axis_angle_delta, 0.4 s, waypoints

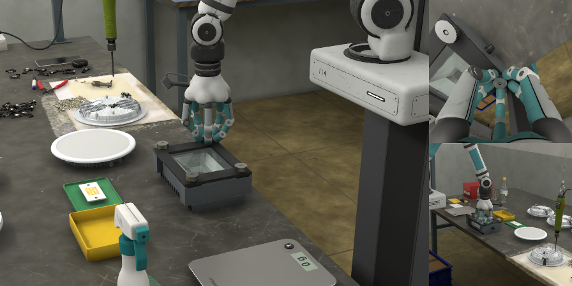R 391 -172 87, 0 0 -100, -99 14 0, 27, tips 0 -21 147, 19 -6 147, 13 20 147, -12 16 147, -20 -6 147. Camera 1080 1187 716, -42 -82 -39, -89 46 0

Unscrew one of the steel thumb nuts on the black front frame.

position: 0.0 0.1 -0.1; rotation: 0.00 0.00 1.00 35.6; gripper: 0.6; thumb: 0.0 0.8 -0.4; index: -1.3 0.4 -0.7; middle: -0.7 -1.2 -0.6; ring: 0.7 -1.0 -0.6; little: 1.2 0.4 -0.6
